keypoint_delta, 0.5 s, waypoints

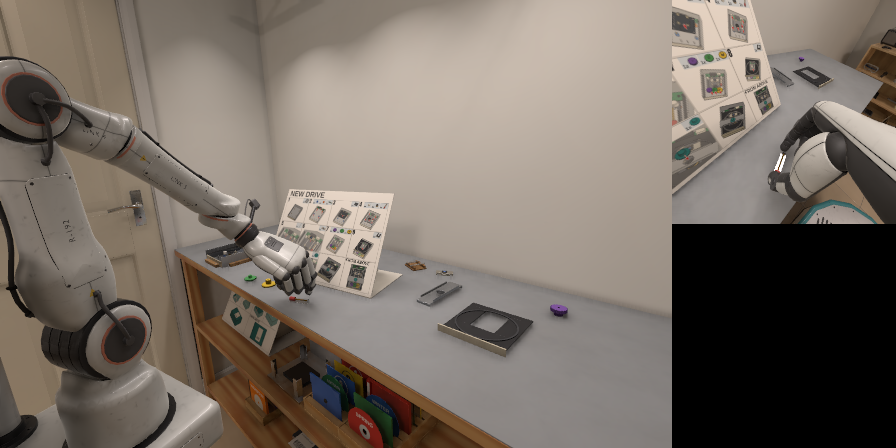R -130 376 858, 9 93 36, 94 4 -35, 25, tips 22 34 177, 21 99 178, 9 62 106, -14 57 94, -31 56 84. Base. Camera 419, -2 23 97, 100 7 0

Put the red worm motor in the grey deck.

R502511498504499499496499502t500500500i500500500m500500500r499500500l501500500 B500500500
